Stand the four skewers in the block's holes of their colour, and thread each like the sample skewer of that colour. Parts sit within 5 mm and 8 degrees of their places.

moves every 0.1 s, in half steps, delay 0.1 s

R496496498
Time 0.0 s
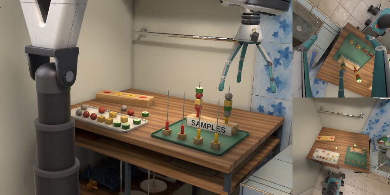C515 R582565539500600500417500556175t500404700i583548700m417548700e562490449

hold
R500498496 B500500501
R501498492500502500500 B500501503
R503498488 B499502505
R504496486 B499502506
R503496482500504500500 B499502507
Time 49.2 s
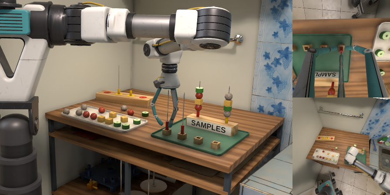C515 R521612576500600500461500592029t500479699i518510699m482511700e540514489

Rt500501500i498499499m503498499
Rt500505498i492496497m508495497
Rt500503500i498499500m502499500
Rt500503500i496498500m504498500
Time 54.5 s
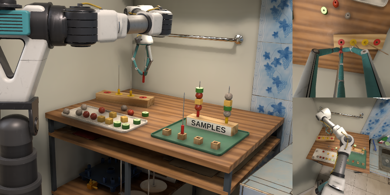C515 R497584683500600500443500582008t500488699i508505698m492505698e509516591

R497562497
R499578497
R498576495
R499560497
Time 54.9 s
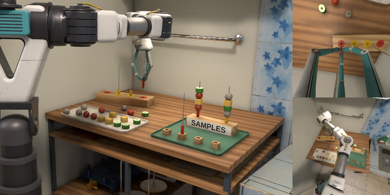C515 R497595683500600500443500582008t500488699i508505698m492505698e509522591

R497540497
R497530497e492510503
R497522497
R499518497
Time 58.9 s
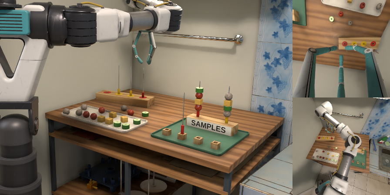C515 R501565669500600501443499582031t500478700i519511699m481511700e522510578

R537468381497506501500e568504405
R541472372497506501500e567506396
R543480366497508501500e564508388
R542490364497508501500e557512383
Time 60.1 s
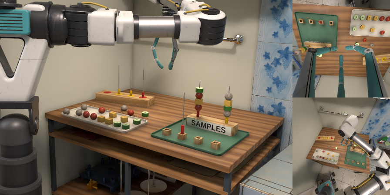C515 R522562605500600501455499589031t500478700i519511699m481511700e544515519

R542528368497508501500e483508354
R542534368e472484345
R540538374500506500500
R534546388
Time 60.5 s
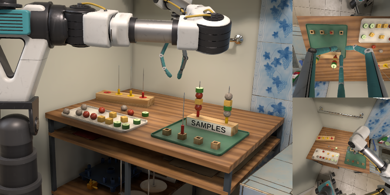C515 R530568580500600500459500591031t500478700i519511699m481511700e539516487

R526556411
R518576442e471504434
R508596471498500499500e484504465
R501614492e495504487
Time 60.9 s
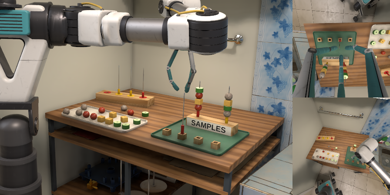C515 R535579565500600500461499592031t500478700i519511699m481511700e534516473

R499618497e499502497
R498596499e501502503
R498566499
R498534499
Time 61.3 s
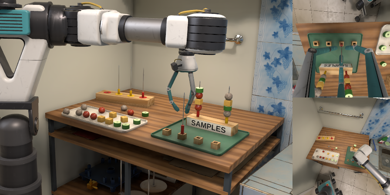C515 R535597565500600499461500592031t500478700i519511699m481511700e534516473

R498514499
hold
hold
R497498501
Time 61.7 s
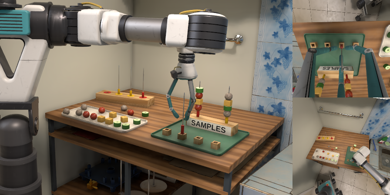C515 R535601565500600500461500592031t500478700i519511699m481511700e534516473

hold
hold
R498498499
hold
R497498501
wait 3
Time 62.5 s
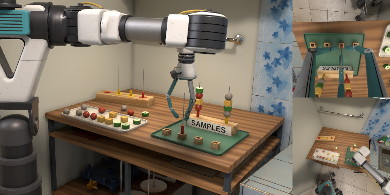C515 R535601565500600500461500592031t500478700i519511699m481511700e534516474

R498498499
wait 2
R498512499
R498526499
R498542499
R498548499e505506513
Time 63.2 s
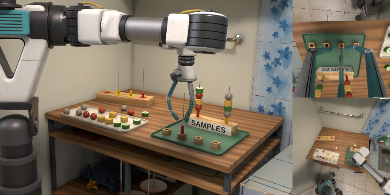C515 R535605565500600500461500592031t500478700i519511699m481511700e534516474

R498546499e505506509
R496534500e504506506
R496520498
hold
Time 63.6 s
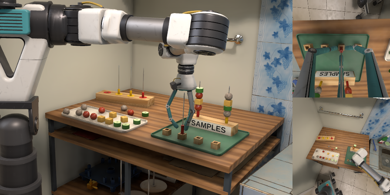C515 R535612565500600500461500592031t500478700i519511699m481511700e535516476

hold
Rt500503500i498499500m502499500
Rt500509500i493496500m507496500
Rt500511500i490494500m510494500
Rt500504499i495497499m506497499
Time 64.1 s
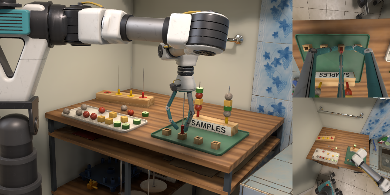C515 R535612565500600500461500592021t500484700i515509699m485509700e535516476

Rt500501500i499500500m501499500
Rt500501500i501500500m501500500
Rt500506499i495497499m506497499
Rt500502500i499499500m501499500
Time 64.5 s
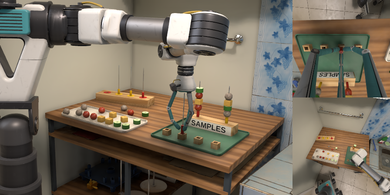C515 R535612565500600500461500592012t500488699i512507699m489506699e535516476

Rt500501500i499500500m501499500
Rt500505498i494497498m506496497
Rt500508497i491495496m510494496
hold
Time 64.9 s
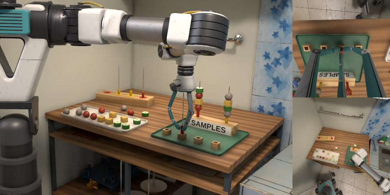C515 R535612565500600500461500592008t500491699i510506699m491505699e535516476

Ri491495497m510495497
hold
hold
R498480499
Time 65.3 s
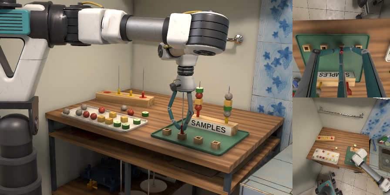C515 R535612565500600500461500592007t500491699i510506699m491505699e535516476

R497460501
R494438508e499502497
R488422519e503506508
R480408537500504500500
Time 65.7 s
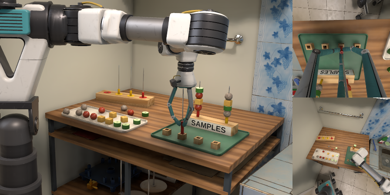C515 R535605566500600500461500592007t500491699i510505699m492505699e535517475

R473400554500506500500
R466400566500510500500
R461404577499514502500e530502584
R458410584499516502500e530506599
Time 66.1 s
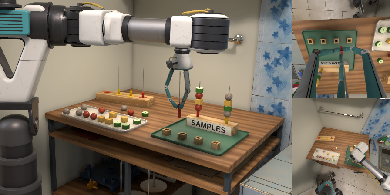C515 R531589575500600500464500593007t500491699i510505699m492505699e539516485

R456416590500518500500
R453424593500520500500
R449428596500520500500
R448434599500520500500
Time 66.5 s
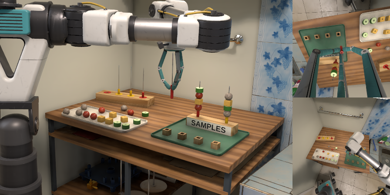C515 R524575591500600500475500597007t500491699i510505699m492505699e543516505

R447440601500518500500
R448446604500518500500
R448450604500516500500
R447458601500514500500
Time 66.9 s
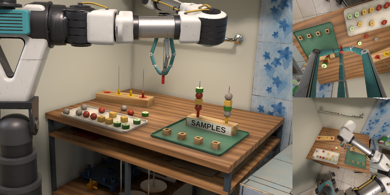C515 R515565609500600500486500599007t500491699i510505699m492505699e543514527

R450466594500510500500
R460476574
R472484551
R486492524503502499500
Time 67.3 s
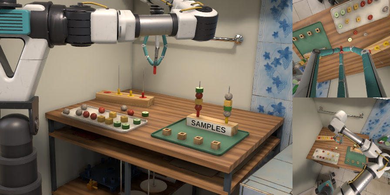C515 R508560625500600499492501600007t500491699i510505699m492505699e540513544

R492494508
hold
hold
hold
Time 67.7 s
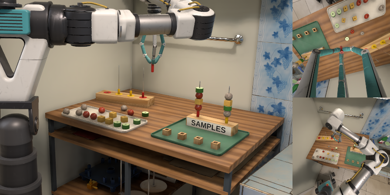C515 R507560627500600500492500600007t500491699i510505699m492505699e539513545

hold
Ri490495496m510495496
R498496495
hold
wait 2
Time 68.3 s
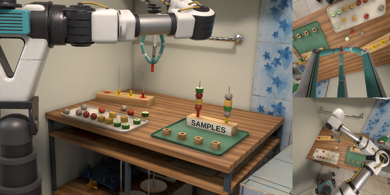C515 R507559627500600500492500600007t500491699i510505699m492505699e539513545

hold
B499498503
B497493513
B494486528
B491478543
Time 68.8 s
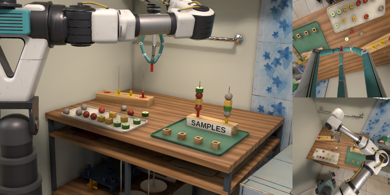C515 R505559629500600500490500599007t500491699i510505699m492505699e540513549

B489472555
B488466564
B487463571
B486461576
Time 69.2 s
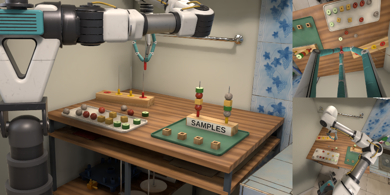C515 R496559641500600500473500596007t500491699i510505699m492505699e544513570

B486462576
B486463573
B487466567
B489471559
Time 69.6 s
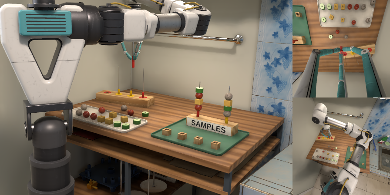C515 R483560654500600500456500590007t500491699i510505699m492505699e543513590

B491477547
Rt500505499 B493483534
B496491519
hold
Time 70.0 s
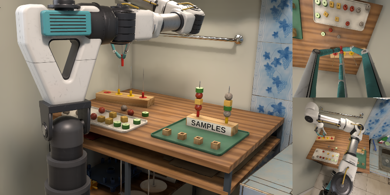C515 R470560662500600500443500582007t500491699i510505699m492505699e539513609

hold
hold
hold
hold
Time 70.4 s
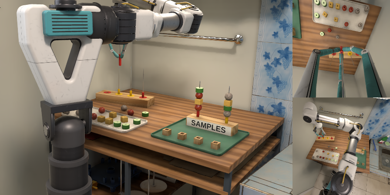C515 R469559661500600500442500582007t500491699i510505699m492505699e539513608

hold
hold
Ri491496497m509496496
hold
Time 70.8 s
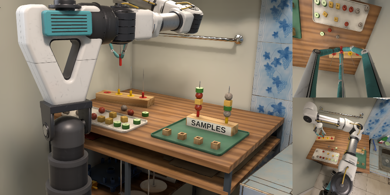C515 R470559662500600500442500582007t500491699i510505699m492505699e540513608

hold
R489500515i490496496m510495496
R476506538
R459522567t500506498
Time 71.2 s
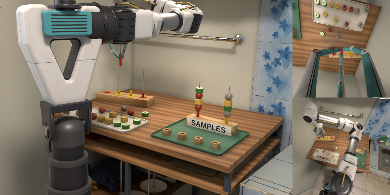C515 R469560663500600500442500582007t500491699i510505699m492505699e538513610

R446538588
R439552600i490495496
R438558602502498501500
R438562602e407514552
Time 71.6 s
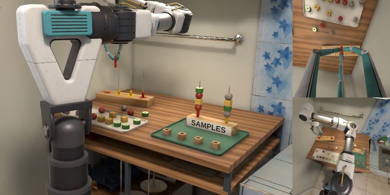C515 R460567678500600499442501582007t500491699i510505699m492505699e524515619

R439564600e405512547
R442562597504498500500e396518546
R445558590e397518539
R458544569
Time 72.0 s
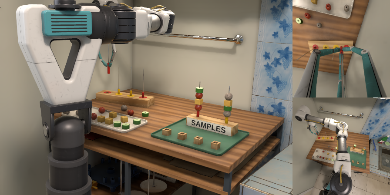C515 R450578696500600499441501581007t500491699i510505699m492505699e507518627

R472528547
R486512524
R494504510
hold
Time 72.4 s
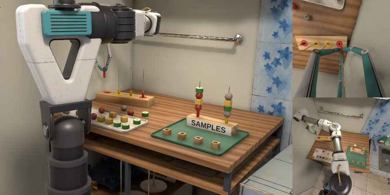C515 R446583705500600500441500581007t500491699i510505699m492505699e499519630

R498498499
hold
hold
hold
hold
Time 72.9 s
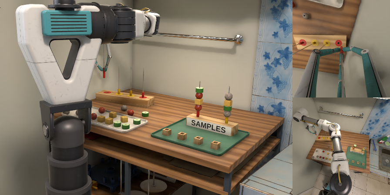C515 R445584705500600500441500581007t500491699i510505699m492505699e499519630

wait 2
R504512495
R509532495
R518560492
R525576493
R522574494
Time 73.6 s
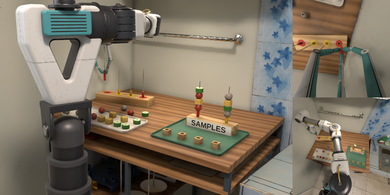C515 R447589705500600500441500581007t500491699i510505699m492505699e501521629

R515560495
R504542495
R500530496500500500500
R500524496
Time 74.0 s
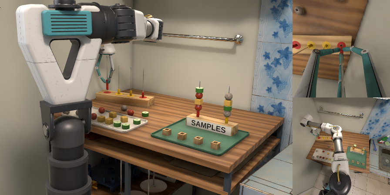C515 R449600705500600500441500581007t500491699i510505699m492505699e503526628

R499520497
R499512497
hold
hold
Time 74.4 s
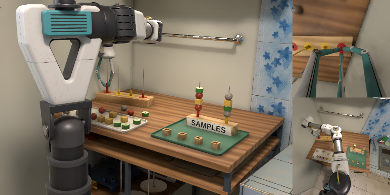C515 R449605705500600500441500581007t500491699i510505699m492505699e502527628

hold
R502508496
R502518496
R502526496
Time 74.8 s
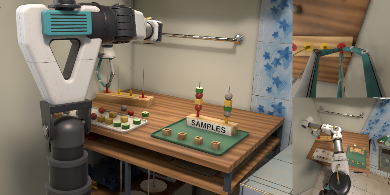C515 R450606705500600500441500581007t500491699i510505699m492505699e502528628

R499526497t500505498i492497497m507496497e490506502
R499516497t500502499i497499499m502499499
Rt500499500i501500500m499500500
Rt500498500i501500500m499501500
